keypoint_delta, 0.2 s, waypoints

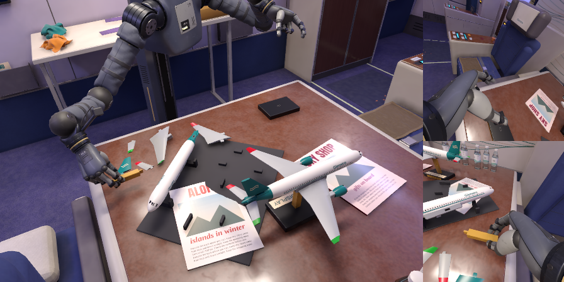R -328 659 670, 41 90 16, 38 -1 -93, 12, tips 15 33 124, 24 59 126, 7 61 125, -10 43 56, -22 42 51. L 283 450 1209, 13 58 -80, -95 -16 -27, 92, tips 15 7 124, 23 -97 126, 6 -101 125, -10 -40 67, -22 -39 60. Base. Camera 1444, -4 62 78, 100 7 0

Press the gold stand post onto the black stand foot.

R513496515508499483501497506t502517495i498490497m500494498r500500500l501499500 L502509498521515513484495497t500487500i501511500m500512500r500500500l500500500 B500500500
